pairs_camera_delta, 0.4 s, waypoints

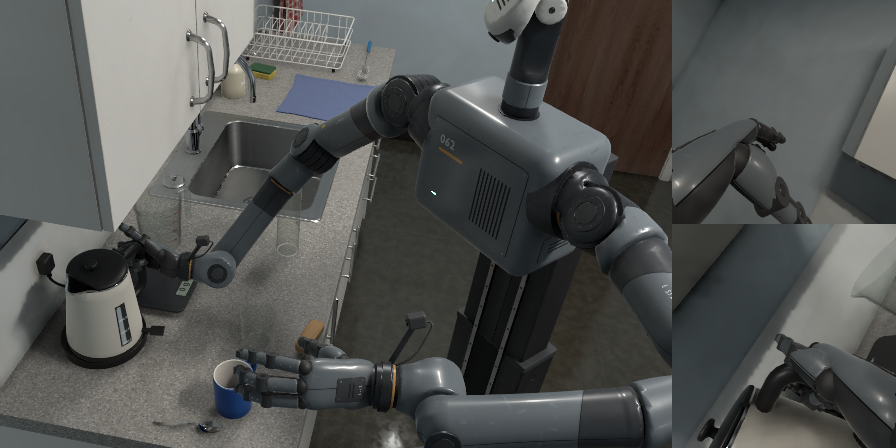R -471 81 1464, -77 23 -59, -62 -49 62, 0, tips 68 95 78, 25 44 79, 6 35 58, -13 42 66. L -81 176 935, -77 -19 60, 62 -9 78, 96, tips 17 13 122, 29 -106 123, 6 -107 125, -18 -107 121. Camera 1162, 8 -80 -60

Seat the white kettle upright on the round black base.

R: position x=-2 y=-1 z=+1 rotation rx=-0.4 ry=+2.0 rz=-2.7 thumb thumb_x=-2 thumb_y=+0 thumb_z=+1 index index_x=+0 index_y=+1 index_z=-6 middle middle_x=+0 middle_y=+2 middle_z=-2 ring ring_x=+0 ring_y=+2 ring_z=-3 | L: position x=+3 y=-1 z=+0 rotation rx=+0.0 ry=-0.1 rz=+0.1
